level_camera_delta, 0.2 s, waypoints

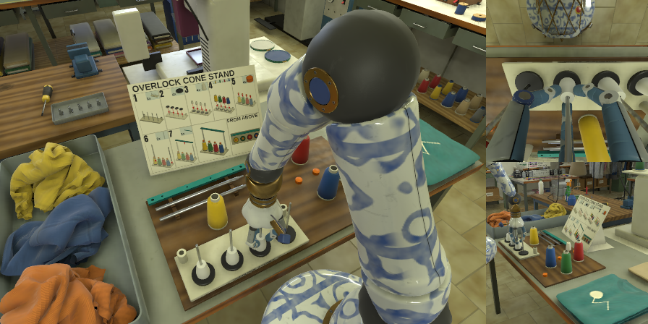R 39 653 401, 0 100 -2, -100 0 5, 23, tips 0 -19 146, 17 10 146, -18 10 146. Base. Camera 732, -1 70 72, 100 1 0

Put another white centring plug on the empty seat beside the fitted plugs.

R500500500500500500511t500494500i505503500m495503500 B500500500
